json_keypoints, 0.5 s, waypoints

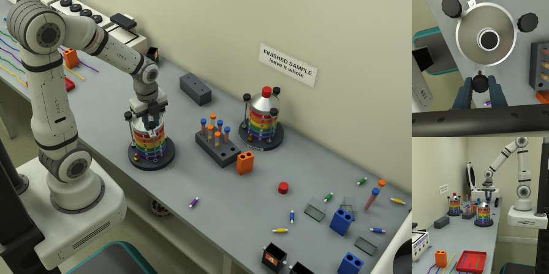R 365 20 217, 1 0 -100, 99 -14 1, 25. Base. Camera -170 -842 1203, 46 51 -72, 75 -67 0
{"arm": {"points": [363.6, 20.1, 337.5, 342.4, 22.7, 217.2, 387.2, 16.6, 217.7]}, "base": [0.0, 0.0, 0.000]}

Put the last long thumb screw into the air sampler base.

{"arm": {"points": [362.9, 20.0, 330.6, 354.3, 21.0, 210.4, 374.3, 18.2, 210.7]}, "base": [0.1, 0.0, 0.000]}
